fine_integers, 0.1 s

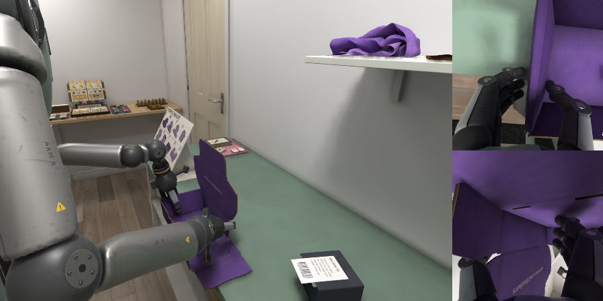R 484 -94 43, 55 63 -55, -80 57 -15, 90, tips 0 -55 145, 23 53 147, 0 52 147, -23 53 147. L 427 116 32, 22 -1 -97, -6 -100 0, 34, tips 0 39 145, 23 -12 146, 0 -13 146, -23 -13 146. Base. Camera 133 -746 591, 48 80 -36, 85 -52 -1
48414,-9428,4343,-10732,18905,3875,8987,0,-5511,14529,2303,5313,14650,0,5246,14676,-2303,5286,14678,42660,11622,3181,31146,-904,3535,3411,0,3897,14491,2303,-1246,14582,0,-1284,14590,-2303,-1271,14598,0,0,0

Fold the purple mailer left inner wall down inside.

48451,-9437,3126,-10837,18794,3326,8762,0,-5229,14510,2303,4775,14846,0,5225,14672,-2303,5315,14676,42718,11553,2849,31169,-900,3413,2711,0,3497,14491,2303,-1064,14581,0,-1100,14591,-2303,-1087,14598,0,-3,-3
